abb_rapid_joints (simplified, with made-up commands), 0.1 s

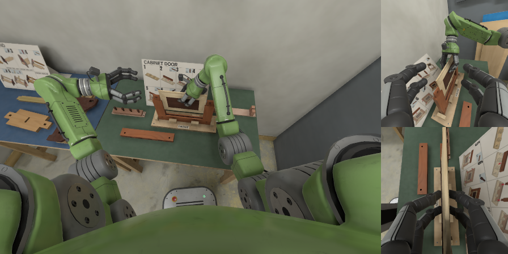R joints -8 7 45 67 78 -132 80, 566 -6 235, 12 50 -86, 98 -22 1, 5, tips 18 -10 145, 18 11 146, -18 11 146, -18 -10 145. L joints 29 -10 79 42 133 -140 59, 528 177 390, 24 -93 -27, -96 -19 -18, 72, tips 19 44 146, 18 -44 146, -18 -44 147, -18 44 146. Torso joints 791. Base. Head -5 62. Camera 99 -4 819, 47 -4 -88, -8 -100 0
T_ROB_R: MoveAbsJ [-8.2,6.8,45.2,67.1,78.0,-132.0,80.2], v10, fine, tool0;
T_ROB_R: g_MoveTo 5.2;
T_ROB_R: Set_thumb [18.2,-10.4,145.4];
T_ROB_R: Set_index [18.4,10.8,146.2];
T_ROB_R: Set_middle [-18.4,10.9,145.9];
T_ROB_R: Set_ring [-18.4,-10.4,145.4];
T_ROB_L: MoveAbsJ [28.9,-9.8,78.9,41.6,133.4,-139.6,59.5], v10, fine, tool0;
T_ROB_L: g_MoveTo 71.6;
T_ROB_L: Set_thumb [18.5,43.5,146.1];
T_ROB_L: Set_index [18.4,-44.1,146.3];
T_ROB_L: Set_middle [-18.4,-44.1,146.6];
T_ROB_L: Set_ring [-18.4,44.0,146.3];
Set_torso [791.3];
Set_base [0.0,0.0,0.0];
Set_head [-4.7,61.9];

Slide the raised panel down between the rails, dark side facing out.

T_ROB_R: MoveAbsJ [-8.2,6.3,41.2,68.0,73.9,-126.5,74.9], v200, fine, tool0;
T_ROB_R: g_MoveTo 0.0;
T_ROB_R: Set_thumb [17.8,18.5,126.4];
T_ROB_R: Set_index [18.4,-32.8,113.8];
T_ROB_R: Set_middle [-18.4,-31.2,115.8];
T_ROB_R: Set_ring [-18.4,29.5,117.4];
T_ROB_L: g_MoveTo 71.9;
T_ROB_L: Set_thumb [18.5,43.7,146.1];
T_ROB_L: Set_index [18.4,-44.4,146.3];
T_ROB_L: Set_middle [-18.4,-44.4,146.7];
T_ROB_L: Set_ring [-18.4,44.3,146.3];
